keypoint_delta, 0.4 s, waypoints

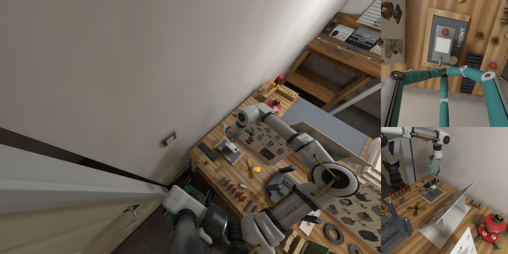R 274 813 343, -1 100 0, -92 0 -39, 7, tips 0 -9 199, 9 5 199, -9 5 199. Base. Camera 1024, 0 88 47, 100 0 0

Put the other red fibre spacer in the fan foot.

R513506504496500497508500503t500503499i494497498m506497498 B501500500
